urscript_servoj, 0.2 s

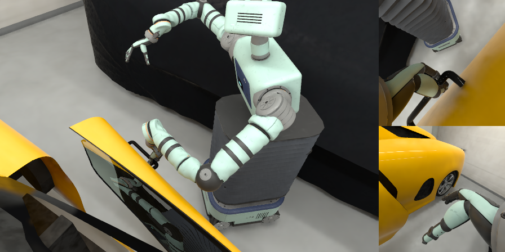R joints 58 94 -33 122 -128 65 -112, 558 -277 924, 16 46 -87, 94 -35 -2, 81, tips 13 -10 103, 18 89 104, 3 90 105. L joints 65 39 -55 94 94 -103 -57, 541 122 671, 54 21 -81, 67 47 57, 0, tips 13 -41 101, 18 -45 104, 4 -40 103. Torso joints 126. Camera 534 815 1608, -15 -68 -72, -98 17 5
servoj([1.0129, 1.6350, -0.5688, 2.1321, -2.2316, 1.1404, -1.9545]) # right
rq_move(0) # right
set_thumb([0.013, -0.010, 0.103]) # right
set_index([0.018, 0.089, 0.104]) # right
set_middle([0.003, 0.090, 0.105]) # right
servoj([1.1304, 0.6862, -0.9513, 1.6443, 1.6402, -1.7972, -0.9952]) # left
rq_move(255) # left
set_thumb([0.013, -0.041, 0.101]) # left
set_index([0.018, -0.045, 0.104]) # left
set_middle([0.004, -0.040, 0.103]) # left
set_torso([0.126])

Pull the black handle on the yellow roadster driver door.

servoj([1.0026, 1.5801, -0.6110, 2.0950, -2.2636, 1.1432, -1.9700]) # right
servoj([1.0743, 0.6287, -0.9595, 1.5388, 1.5757, -1.7318, -1.0896]) # left
set_thumb([0.019, -0.071, 0.079]) # left
set_index([0.016, -0.021, 0.090]) # left
set_middle([0.004, -0.029, 0.097]) # left
set_torso([0.148])
